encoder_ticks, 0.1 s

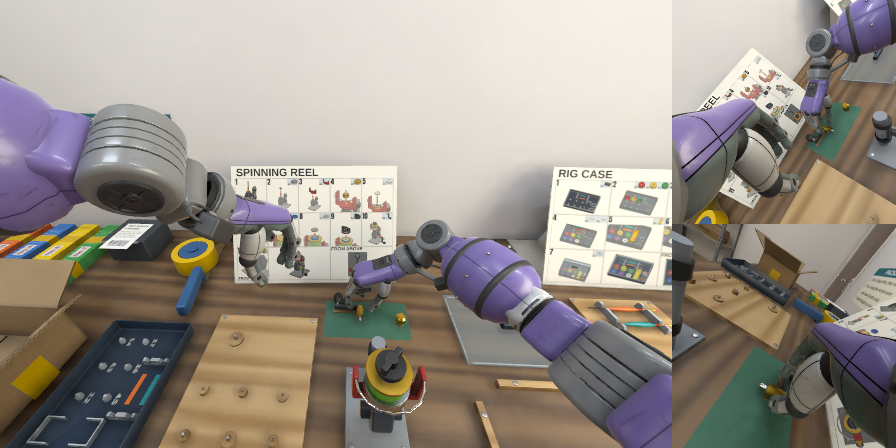R joints 84 22 -57 58 103 -72 -72, 560 -32 33, -7 22 -97, -2 97 23, 15, tips 15 26 125, 15 68 126, 6 44 74, -10 40 66. L joints 151 54 -116 129 78 -53 50, 459 112 239, 0 0 -100, -87 50 0, 33, tips 15 -23 124, 24 -71 125, 6 -71 125, -10 -40 66. Torso joints 415. Base. Head 3 34. Camera 181 4 514, 82 4 -57, 5 -100 0
2999,2299,1403,2709,3215,1229,1230,15,15,26,125,15,68,126,6,44,74,-10,40,66,3761,2668,727,3511,2934,1445,2618,33,15,-23,124,24,-71,125,6,-71,125,-10,-40,66,415,0,0,2048,2081,2439

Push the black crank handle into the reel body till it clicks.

2990,2290,1404,2687,3211,1234,1209,15,15,26,125,15,68,125,6,44,75,-10,40,65,3760,2668,726,3511,2934,1446,2619,33,15,-23,124,24,-71,125,6,-71,125,-10,-40,65,415,0,0,2048,2081,2440
